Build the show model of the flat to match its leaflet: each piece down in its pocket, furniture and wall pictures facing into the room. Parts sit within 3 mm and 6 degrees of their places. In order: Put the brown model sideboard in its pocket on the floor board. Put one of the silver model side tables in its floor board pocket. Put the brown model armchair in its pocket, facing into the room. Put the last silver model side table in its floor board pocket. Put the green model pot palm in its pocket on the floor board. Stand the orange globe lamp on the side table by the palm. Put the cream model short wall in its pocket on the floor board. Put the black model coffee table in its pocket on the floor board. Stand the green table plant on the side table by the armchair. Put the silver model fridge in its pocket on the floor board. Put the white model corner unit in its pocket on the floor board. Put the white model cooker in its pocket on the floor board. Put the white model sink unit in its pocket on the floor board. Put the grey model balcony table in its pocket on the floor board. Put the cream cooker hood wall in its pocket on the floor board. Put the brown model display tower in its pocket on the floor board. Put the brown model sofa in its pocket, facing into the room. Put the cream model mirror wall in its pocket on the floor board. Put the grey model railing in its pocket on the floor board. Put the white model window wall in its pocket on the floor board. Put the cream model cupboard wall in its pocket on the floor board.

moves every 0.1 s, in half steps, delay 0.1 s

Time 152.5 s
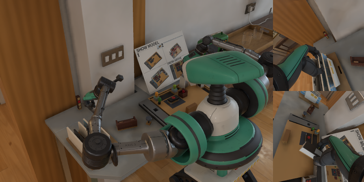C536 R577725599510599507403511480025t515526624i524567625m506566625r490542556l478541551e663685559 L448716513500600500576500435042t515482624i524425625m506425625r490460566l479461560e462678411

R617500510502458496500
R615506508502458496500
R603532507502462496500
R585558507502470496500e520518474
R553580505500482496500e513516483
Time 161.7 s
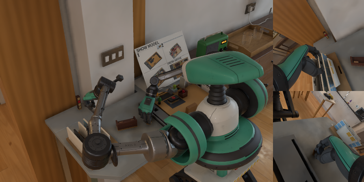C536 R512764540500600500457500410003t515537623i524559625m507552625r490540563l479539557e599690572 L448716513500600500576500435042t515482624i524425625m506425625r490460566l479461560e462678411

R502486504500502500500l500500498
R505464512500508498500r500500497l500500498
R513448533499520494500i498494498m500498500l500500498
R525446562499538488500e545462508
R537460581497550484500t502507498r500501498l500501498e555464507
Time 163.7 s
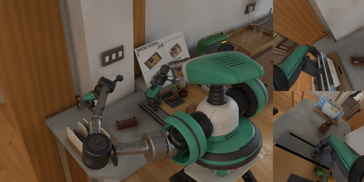C536 R522758563514599498416511446003t515537623i524559625m506552625r490543556l478542551e614682574 L448716513500600500576500435042t515482624i524425625m506425625r490460566l479461560e462678411

R492504501
R490502501500500504500
R496500500503498514500
R502502500504498520500t500510497i499496499
R506502497504498524500t500512496m500498499
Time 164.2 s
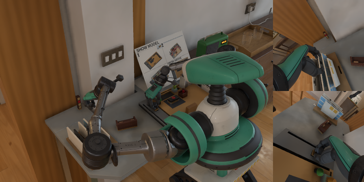C536 R522758563509600499416507446003t517535624i523555624m506551624r490543556l478542551e614683574 L448716513500600500576500435042t515482624i524425625m506425625r490460566l479461560e462678411

R506502497504498524500t500513496i499496499e540508501
R504502498504498524500
R504504498504498524500t500513496
R504504498504498524500t499513496
R504504498502498522500
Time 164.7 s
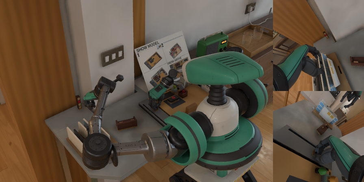C536 R523759563489599503417492445002t517536624i523555624m506551624r490543556l478542551e625685574 L448716513500600500576500435042t515482624i524425625m506425625r490460566l479461560e462679411

R502506498501500516500
R502506498500500504500
R502504498499500494500
R500504498497498490500
hold
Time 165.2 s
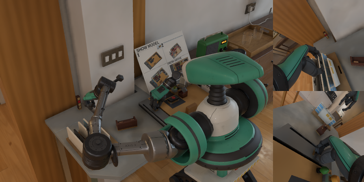C536 R523760563483599503418488444002t515536624i523556624m506551624r490543556l478542551e629688574 L448716513500600500576501435042t515482624i524425625m506425625r490460566l479461560e462679411

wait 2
Rt500506498i500497499m500499499
Rt500499500i500499500m500499500
Ri500501500m500501500
Rt500498500i500502500m500502500
Rt500497500i500503500m500503500
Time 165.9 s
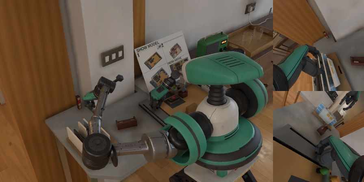C536 R523760563485599503418489444004t515536623i523557624m506552624r490543556l478542551e628688574 L448716513500600500576500435042t515482624i524425625m506425625r490460566l479461560e462679411

Rt500496500i500503500m500503500
R502502498t500488501i500510501m500513501r500498503l500499502
Rt500480502i500516501m500518501r500497504l500498505
R502502500t500475501m500518501r500498506l500499504
Rt501476500
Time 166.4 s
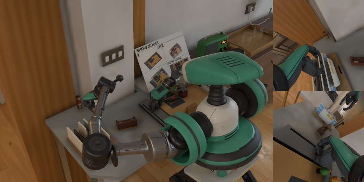C536 R523760563485599503418489444027t515527623i523570625m506568625r490541559l478540554e628688574 L448716513500600500576500435042t515482624i524425625m506425625r490460566l479461560e462679411

Rt501480500l501500502
Rt500495500r500500502
R502490502t500496501r500500502l500500502
R504468502t500497501r500500502l500500502
R502442502t500498501r500500502e510474497
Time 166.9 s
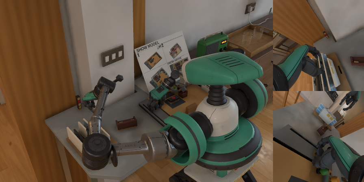C536 R523759563485599502418489444047t515513624i523575625m506575626r490540564l478540557e628687574 L448716513500600500576500435042t515482624i524425625m506425625r490460566l479461560e462679411

R500424500t500505501r500500502e508462495
R500434498t500507500l501500501e508470495
R500464498e504488498
Rl500499501
hold
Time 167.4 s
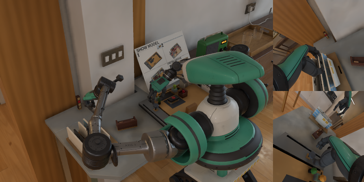C536 R523746563485599503418489444042t515518624i523575625m506575626r490540566l479540559e630681573 L448716513500600500576500435042t515482624i524425625m506425625r490460566l479461560e462678411

hold
hold
hold
Rl501500500 B500505500
B500515500
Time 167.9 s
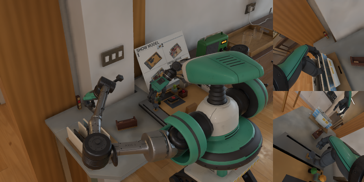C536 R523746563485599502418489444042t515518624i523575625m506575626r490540566l478539560e630682573 L448716513500600500576500435042t515482624i524425625m506425625r490460566l479461560e462678411

B500527500
B500537501
B500546501
B500553500
B500559500
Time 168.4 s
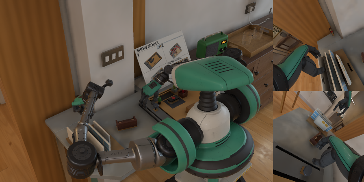C536 R510746552485599502418489444042t515518624i523575625m506575626r490540566l479539560e619682564 L434716502500600500576500435042t515482624i524425625m506425625r490460566l479461560e451678402

B500561501
B500562501
B500560500
B500557500
B500550500
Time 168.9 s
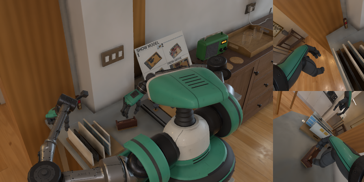C536 R485746532485599502418489444042t515518624i523575625m506575626r490540566l479539560e595682545 L410716482500600501576500435042t515482624i524425625m506425625r490460566l479461560e427678383

B500542501
B500532501
L504498504500500500500 B499522500
hold
hold
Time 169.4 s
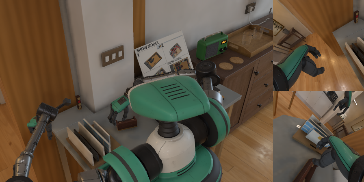C536 R472746521485599503418489444042t515518624i523575625m506575626r490540566l479539560e580682533 L396717471500600501576500435042t515482624i524425625m506425625r490460566l479461560e412678370

hold
hold
hold
hold
hold
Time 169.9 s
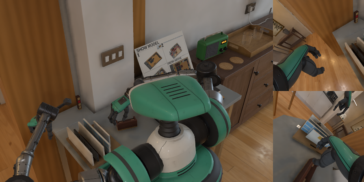C536 R472746521485599502418489444042t515518624i523575625m506575626r490540566l479539560e579682532 L397716471500600501576500435042t515482624i524425625m506425625r490460566l479461560e412678369

hold
hold
R500498500 L500498500
R500496498e502506502 L500496498e498508500
Re504514504 Le496518502
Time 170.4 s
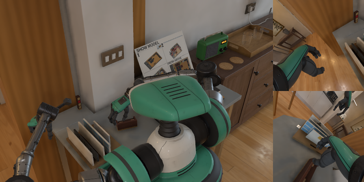C536 R472746521485599502418489444042t515518624i523575625m506575626r490540566l479539560e579682532 L397716471500600501576500435042t515482624i524425625m506425625r490460566l479461560e412678370

Re506522505 Le494528505
R500496502e506524505 L500496502e495530506
Re506528505 Le495536506
Re507532507 L500494500e493538509
Re505536508 Le491540511
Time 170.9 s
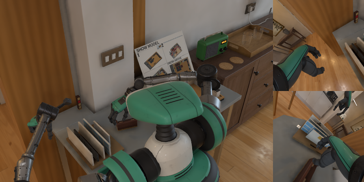C536 R473746521485599502418489444042t515518624i523575625m506575626r490540566l479539560e581687533 L397716471500600501576500435042t515482624i524425625m506425625r490460566l479461560e411685371

Re505536508 Le491538513
Re503532508 L500498500e491534511
R502500498e501532508 L500500500e493534513
Re501536508 Le491538515
R500502500e501536508 L500502500e491536515
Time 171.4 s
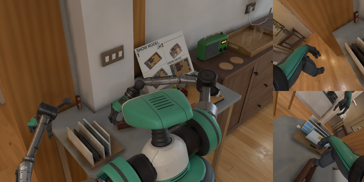C536 R473745521485599502418489444042t515518624i523575625m506575626r490540566l479539560e582695535 L397716471500600501576501435042t515482624i524425625m506425625r490460566l479461560e409694373

Re501526506 Le493526513
R500500500e498514504 L500498500e497514508
R502500498
L500502500
hold
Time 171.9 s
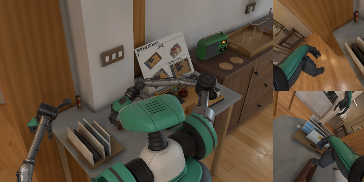C536 R472745521485599502418488444042t515518624i523575625m506575626r490540566l479539560e582702537 L397716471500600501576501435042t515482624i524425625m506425625r490460566l479461560e407701376

hold
hold
R481490486500498498500t500502500i500498500m500498500
R459478471500498496500t500505500i500495500m500494500
R436468455499496494500
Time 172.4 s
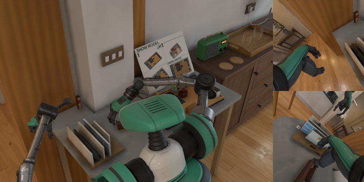C536 R470744520485599502419489443040t515519624i523574625m506574626r490540566l479539560e580701537 L397716471500600501576500435042t515482624i524425625m506425625r490460566l479461560e407700376

R423464446499496492500t500505500i500495500m500494500
R412466437501496492500t500504500e391456495
R408472436501496492500t500502500m500498500e386456486
R406482434499494492500t500507498i500496499m500496498r500500498l500500498e384466478
R408492434499494492500t500501500i500499500m500499500r500499500l500500499e387478472
